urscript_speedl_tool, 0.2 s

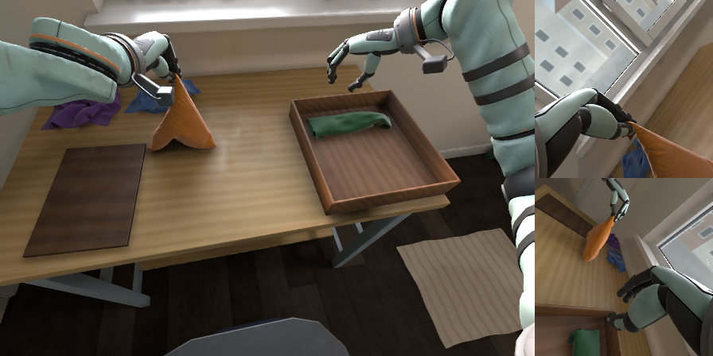R 165 289 421, -16 98 7, -90 -18 41, 28, tips 13 19 104, 18 60 106, 3 60 105. L -163 276 402, 6 90 43, -13 44 -89, 0, tips 13 -35 105, 20 -42 105, 4 -38 105. Base. Camera 491, 4 84 54, 100 -5 0

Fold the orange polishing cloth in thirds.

speedl(in_tool([0.000, 0.000, 0.000, 0.00, 0.00, 0.00]), a=5) # right
rq_move(166) # right
set_thumb([0.000, 0.000, 0.000]) # right
set_index([0.000, 0.000, 0.000]) # right
set_middle([0.000, 0.000, 0.000]) # right
speedl(in_tool([0.088, 0.065, 0.041, -0.13, -0.01, 0.05]), a=5) # left
rq_move(254) # left
set_thumb([0.000, 0.000, 0.000]) # left
set_index([0.000, 0.000, 0.000]) # left
set_middle([0.000, 0.000, 0.000]) # left
set_base([0.000, 0.000, 0.00])
